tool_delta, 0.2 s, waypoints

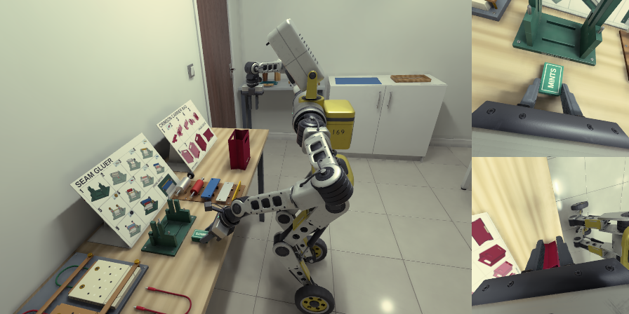R 67 455 1403, 0 100 0, 96 -1 -27, 24. L -156 686 689, -67 72 17, 25 0 97, 40. Base. Camera 707, -3 48 88, 100 7 0

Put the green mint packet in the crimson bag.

L501500499500500500497 B500500500
